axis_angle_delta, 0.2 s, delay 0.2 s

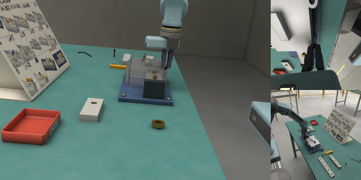R 486 -85 91, 0 0 -100, -98 -21 0, 7. Base. Camera 571 902 317, 1 -95 -31, -100 -4 8

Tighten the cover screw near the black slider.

position: -0.1 0.2 0.0; rotation: -0.01 0.00 -1.00 53.4; gripper: 0.0
base: 0.0 0.0 0.0
